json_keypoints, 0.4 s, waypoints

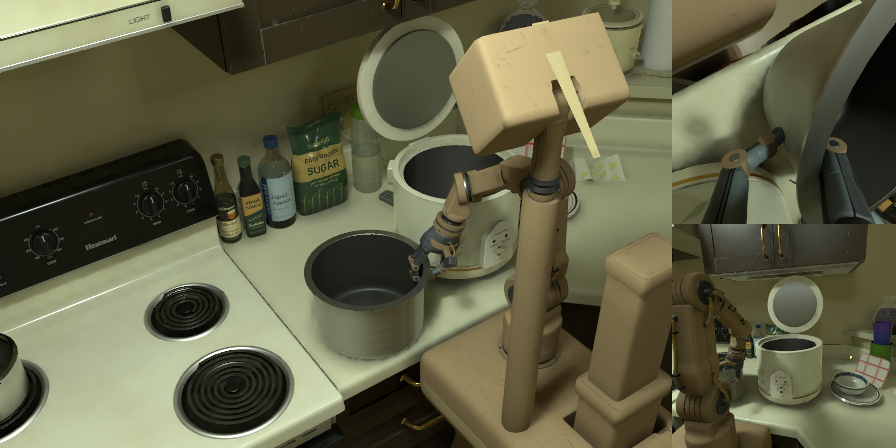R 285 92 108, 15 36 -92, 35 85 39, 0, tips 0 -5 121, 10 7 123, -10 8 123. Camera -679 805 1133, 71 -38 -59, -52 -85 -7
{"arm": {"points": [267.1, 48.9, 218.2, 281.5, 83.5, 103.7, 288.6, 100.5, 111.5], "thumb": [0.0, -4.6, 120.7], "index": [9.7, 6.7, 122.6], "middle": [-9.7, 8.1, 122.9]}}

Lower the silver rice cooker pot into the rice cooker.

{"arm": {"points": [264.0, 43.1, 237.4, 281.0, 82.6, 124.9, 288.0, 99.2, 133.6], "thumb": [0.0, 14.0, 108.8], "index": [9.7, -10.2, 113.6], "middle": [-9.7, -9.6, 114.1]}}
